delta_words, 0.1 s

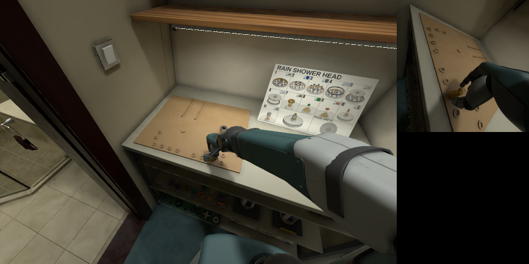R 59 528 388, 0 100 0, -30 0 96, 19, tips 15 23 124, 15 70 126, 6 43 75. Base. Camera 581, 0 72 70, 100 0 0

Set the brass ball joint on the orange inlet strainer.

R up 1 tipaway 0 close 5t500505500i500494500m500500500 B500500500
